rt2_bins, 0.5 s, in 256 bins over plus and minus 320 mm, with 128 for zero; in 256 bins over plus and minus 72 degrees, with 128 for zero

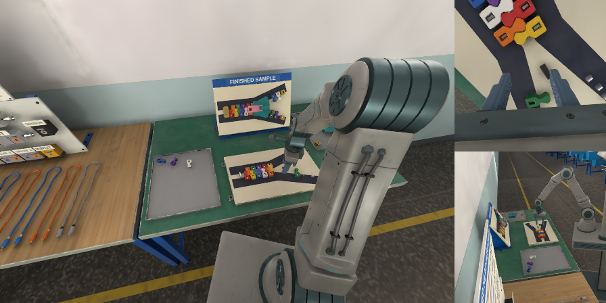R 487 3 69, 0 0 -100, 100 -7 0, 52. Base. Head 12 49. Camera 0 167 669, 65 14 -75, 21 -98 0

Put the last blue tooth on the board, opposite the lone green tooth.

0 123 183 132 128 128 92 134 128 128 128 128 128
